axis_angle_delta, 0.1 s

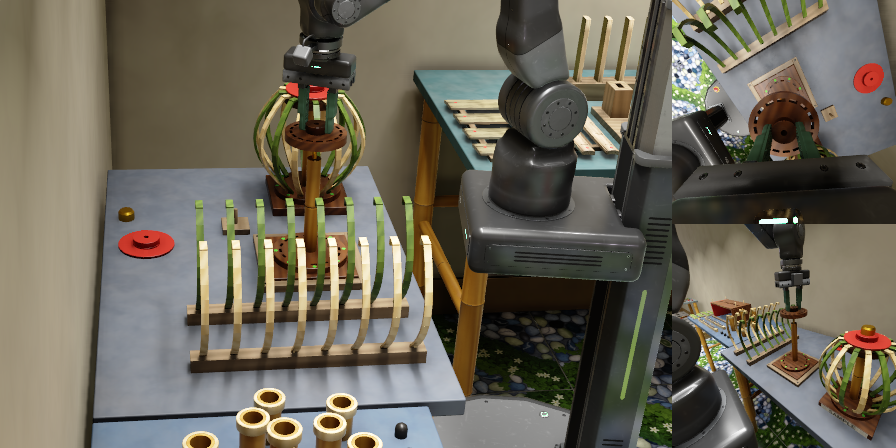R 445 86 1029, 0 0 -100, 98 -21 0, 33. Base. Camera 410 1807 1742, 0 -89 -46, -100 -2 5

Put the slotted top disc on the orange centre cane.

position: 0.1 0.1 -0.1; rotation: -1.00 0.04 -0.05 0.2; gripper: 0.0
base: 0.0 0.0 0.0
